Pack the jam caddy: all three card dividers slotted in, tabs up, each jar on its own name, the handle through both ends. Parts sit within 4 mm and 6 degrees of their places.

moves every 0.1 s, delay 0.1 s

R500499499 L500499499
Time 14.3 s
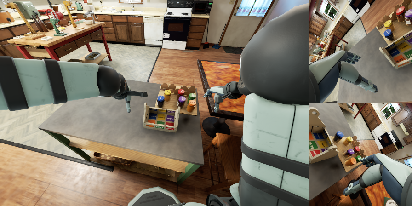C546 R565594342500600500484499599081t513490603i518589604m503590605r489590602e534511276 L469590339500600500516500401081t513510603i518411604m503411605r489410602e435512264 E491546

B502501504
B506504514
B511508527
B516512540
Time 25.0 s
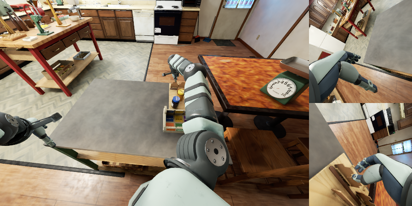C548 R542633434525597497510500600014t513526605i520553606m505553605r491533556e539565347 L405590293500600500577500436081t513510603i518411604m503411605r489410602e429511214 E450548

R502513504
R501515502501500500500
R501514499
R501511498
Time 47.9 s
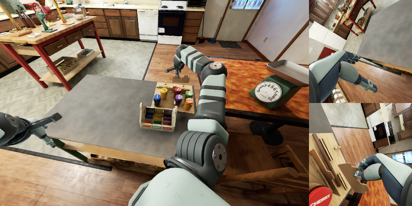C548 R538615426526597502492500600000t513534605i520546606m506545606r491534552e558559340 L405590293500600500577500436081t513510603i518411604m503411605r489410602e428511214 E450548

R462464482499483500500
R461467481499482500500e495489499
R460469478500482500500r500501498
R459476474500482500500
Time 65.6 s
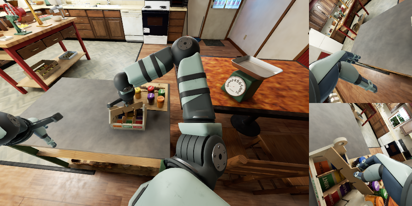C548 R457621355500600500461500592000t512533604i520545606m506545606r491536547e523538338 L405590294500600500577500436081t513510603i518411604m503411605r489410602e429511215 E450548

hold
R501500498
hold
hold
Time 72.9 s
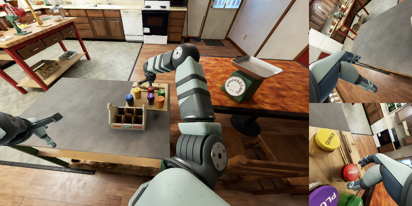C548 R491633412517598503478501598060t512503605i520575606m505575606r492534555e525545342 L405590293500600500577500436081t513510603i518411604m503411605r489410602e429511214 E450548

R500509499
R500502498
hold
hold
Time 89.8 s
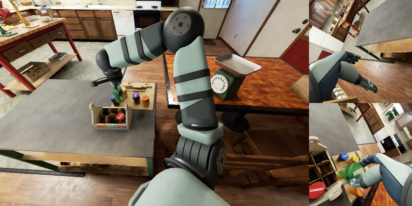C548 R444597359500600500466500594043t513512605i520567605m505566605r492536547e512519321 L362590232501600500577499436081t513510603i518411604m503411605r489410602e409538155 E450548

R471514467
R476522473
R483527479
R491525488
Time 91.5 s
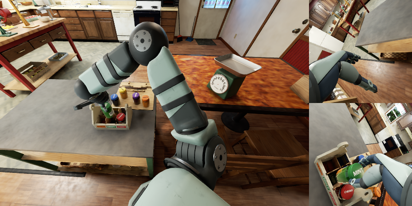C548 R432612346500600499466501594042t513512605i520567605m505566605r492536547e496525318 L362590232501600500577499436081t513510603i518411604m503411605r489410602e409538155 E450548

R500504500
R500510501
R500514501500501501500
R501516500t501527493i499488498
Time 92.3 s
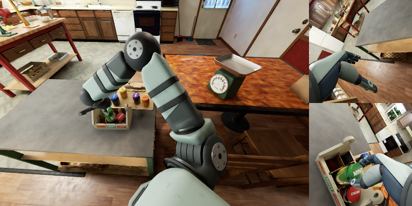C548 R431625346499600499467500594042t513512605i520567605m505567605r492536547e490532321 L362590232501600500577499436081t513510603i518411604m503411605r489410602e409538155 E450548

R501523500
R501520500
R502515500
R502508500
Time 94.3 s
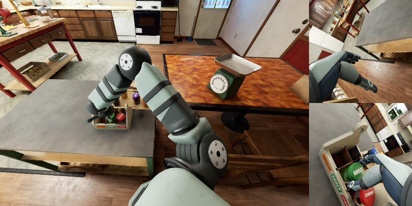C548 R431637346499600499467500594057t513505604i521574605m505574605r492534551e486538322 L362590232501600500577499436081t513510603i518411604m503411605r489410602e409538155 E450548

R502480501t500498500i500501500m500502500r500500503
R508471505i500502500r500500502e517485502
R515465510500501500500
R524465517500502499500
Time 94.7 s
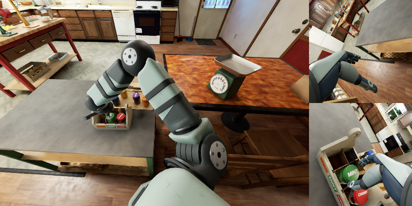C548 R433627348499600499467500594059t513504605i520575605m505575605r492534555e494531323 L362590232501600500577499436081t513510603i518411604m503411605r489410602e410538155 E450548

R532468523500502500500
R537473527500503500500
R539479529500503500500
R541487530500503499500
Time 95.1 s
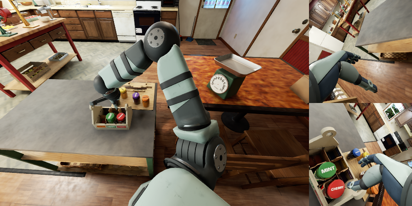C548 R447614358499600500470500596059t513503605i520575605m505575605r492534555e511524326 L362590232501600500577499436081t513510603i518411604m503411605r489410602e409538155 E450548

R542494531500503499500
R542501531500503500500e537508515
R541507531500502500500
R541514531500503500500
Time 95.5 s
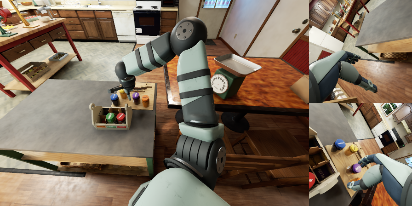C548 R465612372500600500475500597059t513503605i520575605m505575605r492534555e528527331 L362590232501600500577499436081t513510603i518411604m503411605r489410602e409538155 E450548

R539519529500503500500
R534523525500502499500
R528524520500502499500
R517522512
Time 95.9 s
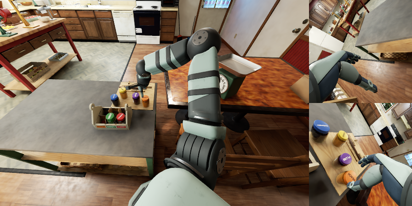C548 R480621384501600499478501598059t513503605i520575605m505575605r492534555e537534336 L362590232501600500577499436081t513510603i518411604m503411605r489410602e409538155 E450548

R507518504
R502509500
hold
hold
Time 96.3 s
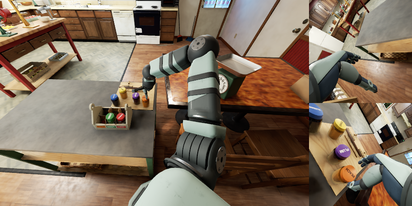C548 R483628386501600499479501598059t513503605i520575605m505575605r492534555e537537337 L362590232501600500577499436081t513510603i518411604m503411605r489410602e409538155 E450548

hold
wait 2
R500500499
R499500499
hold
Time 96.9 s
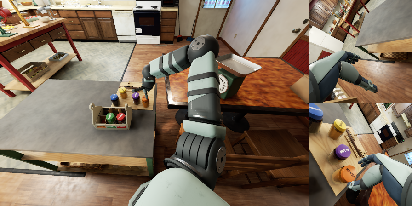C548 R483628386501600499479501598059t513503605i520575605m505575605r492534555e537537338 L362590232501600500577499436081t513510603i518411604m503411605r489410602e409538155 E450548

hold
R501499499
hold
R501502499
R500506498501501501500
R500510498
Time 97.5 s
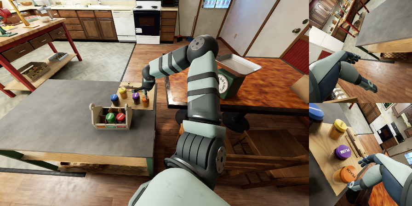C548 R483629386500600500479500598059t513503605i520575605m505575605r492534555e536537338 L362590232501600500577499436081t513510603i518411604m503411605r489410602e409538155 E450548

R500513498
R500514498
R501512499
R501507499
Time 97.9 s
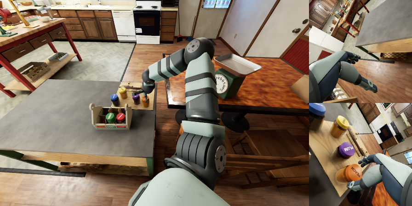C548 R483634386500600500480500598059t513503605i520575605m505575605r492534555e534540340 L362590232501600500577499436081t513510603i518411604m503411605r489410602e409538155 E450548

R501503499
hold
hold
Rt500502500i500499500m500498500
Rt500505500i500496500m500495500
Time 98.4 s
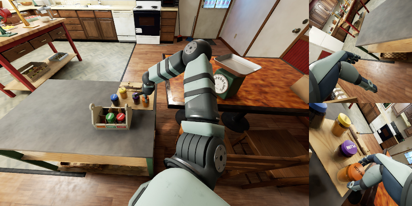C548 R483636386500600500480500598059t513503605i520575605m505575605r492534555e534540340 L362590232501600500577499436081t513510603i518411604m503411605r489410602e409538155 E450548

hold
Rt500505500i500495500m500495500
Rt500505500i500495500m500495500
Ri500495500m500495500
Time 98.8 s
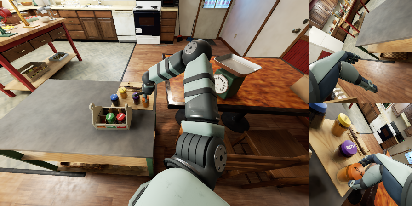C548 R483636386500600500480500598048t513509605i520570605m505569605r492534555e534540340 L362590232501600500577499436081t513510603i518411604m503411605r489410602e409538155 E450548

Rt500504500i500495500m500499500
Rt500504500i500498500m500498500
Rt501515498i499494499m500494498r500500498
Rt501524495i499489498m500488497
R501498499t502526494i499488498m500487496r500500497
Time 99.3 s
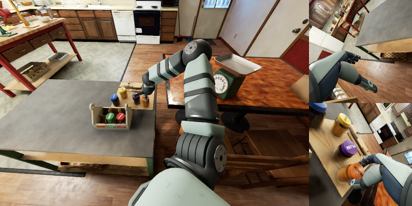C548 R483636386500600500480500598043t513512604i520568605m505568605r492534554e534540340 L362590232501600500577499436081t513510603i518411604m503411605r489410602e409538155 E450548

R501490499t502526494i499486498m500486497
R501479499i499485498r500500498
R500467499r500500498e509487491
R498457498r500500498e509484489
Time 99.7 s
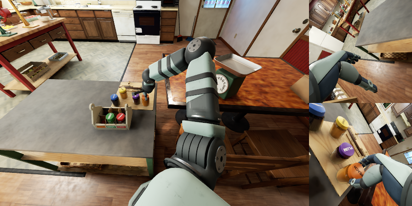C548 R483628385500600500480500598043t513512605i520567605m506567605r492534551e537537337 L362590232501600500577499436081t513510603i518411604m503411605r489410602e409538155 E450548

R493451495
R488450491t502527494i498487498r500500498
R482452488
R476455485
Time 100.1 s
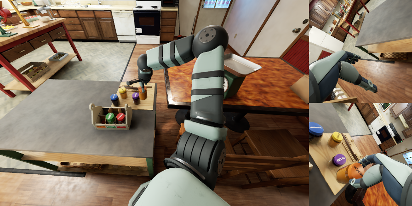C548 R477607382500600500480500598043t513512605i520567605m506567605r492534549e537527330 L362590232501600500577499436081t513510603i518411604m503411605r489410602e409538155 E450548

R468466480r500501498
R462478476
R457489474
R455496473501501501500
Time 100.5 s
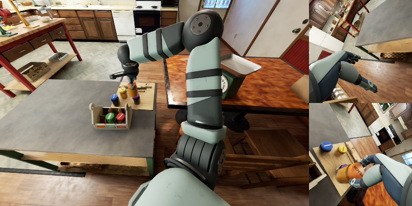C548 R461597373500600500480500598043t513512605i520567605m506567605r492535547e523520324 L362590232501600500577499436081t513510603i518411604m503411605r489410602e409538155 E450548

R455501473r500501499
R456503473
R457506473
R457509474
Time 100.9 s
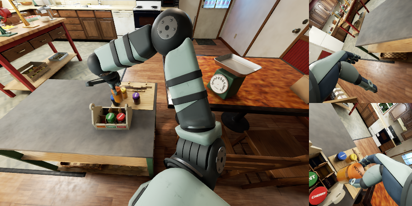C548 R441599361499600501480499598043t513512605i520567605m506567605r492536547e504520318 L362590232501600500577499436081t513510603i518411604m503411605r489410602e409538155 E450548

R458512474
R458514475
R461515476
R466515479500499501500
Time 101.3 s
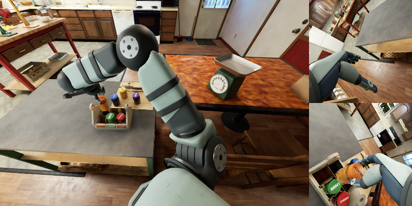C548 R422606350499600500480500598043t513512605i520567605m506567605r492536547e487527311 L362590232501600500577499436081t513510603i518411604m503411605r489410602e410538155 E450548

R479515487
R493514495
R501508500
hold
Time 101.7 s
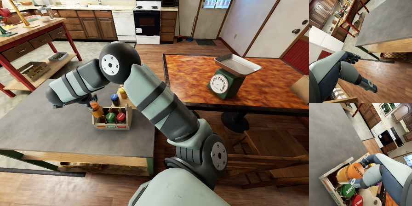C548 R416612346499600500480500598043t513512605i520567605m506567605r492536547e481532309 L362590232501600500577499436081t513510603i518411604m503411605r489410602e410538155 E450548

hold
hold
hold
hold
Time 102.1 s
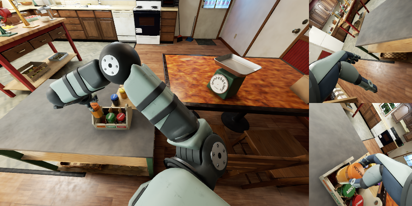C548 R416612346499600500479500598043t513512605i520567605m506567605r492536547e481532309 L362590232501600500577499436081t513510603i518411604m503411605r489410602e410538155 E450548

hold
R503498501
Re499504503
hold
hold
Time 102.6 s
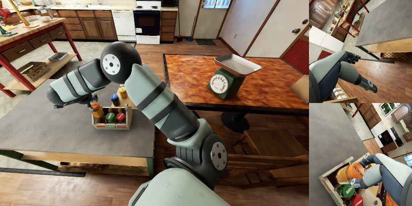C548 R416612346499600500479500598043t513512605i520567605m506567605r492536547e481532310 L362590232501600500577499436081t513510603i518411604m503411605r489410602e410538155 E450548

hold
R501504499500500499500
R500510499500500498500
R500515500
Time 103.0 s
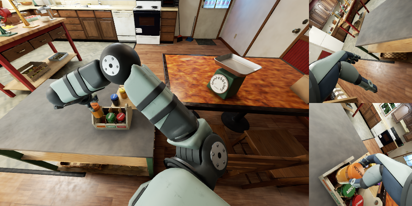C548 R416614346500600500480500598043t513512605i520567605m506567605r492536547e479533310 L362590232501600500577499436081t513510603i518411604m503411605r489410602e409538155 E450548

R501516501
R502518500
R502520500
R502523500
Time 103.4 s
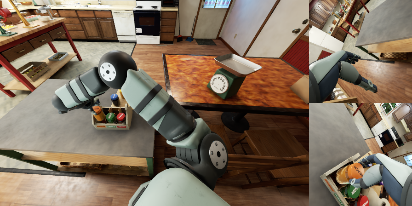C548 R416623346501600500480500598043t513512605i520567605m506567605r492536547e477538311 L362590232501600500577499436081t513510603i518411604m503411605r489410602e410538155 E450548

R501524500
R501523499
R501521500
R501515500
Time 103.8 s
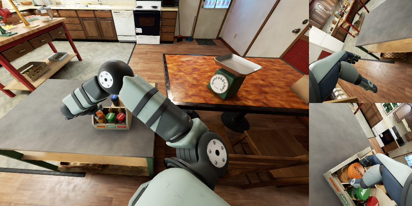C548 R416634346501600500480500598043t513512605i520567605m506567605r492536547e474544312 L362590232501600500577499436081t513510603i518411604m503411605r489410602e410538155 E450548

R502508500
R502502500
hold
hold
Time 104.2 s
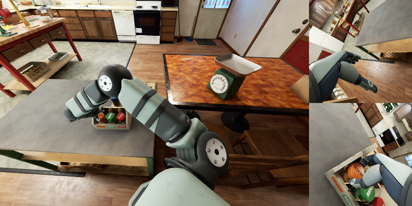C548 R416636346501600500480500598043t513512605i520567605m506567605r492536547e473546312 L362590232501600500577499436081t513510603i518411604m503411605r489410602e410538155 E450548

R501500500t502520496i499490499m499490498r500501500
Rt500507500i500497500m500496500r500501500
R502499499t500499500i500501500m501500500r500499500
Rm501501500r500499500
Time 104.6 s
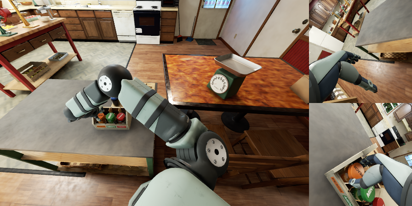C548 R416636346500600500480500598045t513510605i520568605m506568606r492536546e473546312 L362590232501600500577499436081t513510603i518411604m503411605r489410602e410538155 E450548

Ri500501500
Rt500499500i500501500m500501500
Rt500497500i500503500m500503500
Rt500493500i500506500m499506500r500499503
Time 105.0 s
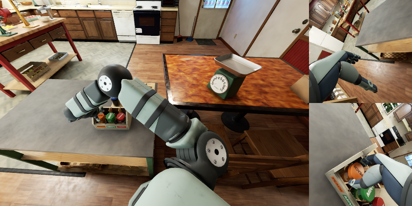C548 R416636346501600500480500598049t513509605i520571605m506570606r492535547e473546312 L362590232501600500577499436081t513510603i518411604m503411605r489410602e410538155 E450548

Rt500496500r500499504
Ri500502500m499502500r500500506
R501498500i500499500m500499500r500499505
R501491500t500501500i500497500r500499505
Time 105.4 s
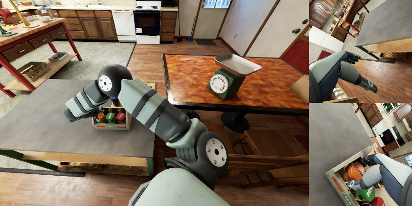C548 R416636346501600500480500598057t513505605i520575605m505574606r492534552e473546312 L362590232501600500577499436081t513510603i518411604m503411605r489410602e410538155 E450548

R503482501t500498500i500501500m500502500
R508476506500499499500r500500502
R515476513500497499500
R526484523500494498500
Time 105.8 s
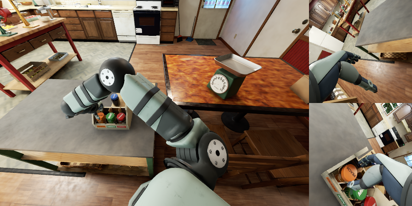C548 R419627349502600500477500597059t513504605i520575605m505576606r492533555e478539314 L362590232501600500577499436081t513510603i518411604m503411605r489410602e410538155 E450548

R535492531500493498500
R538497534501492498500
R539498534501491498500
R538497533501491497500
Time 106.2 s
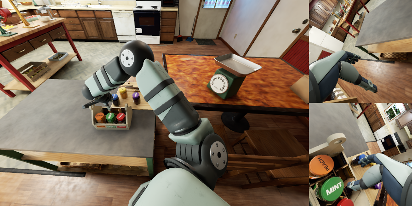C548 R434625363505600502466500594060t513503605i520576605m505576606r492534555e492533323 L362590232501600500576499436081t513510603i518411604m503411605r489410602e409538155 E450548

R538496533501492497500e535497521
R538496533501492498500
R538497534501491498500
R538497534501491497500
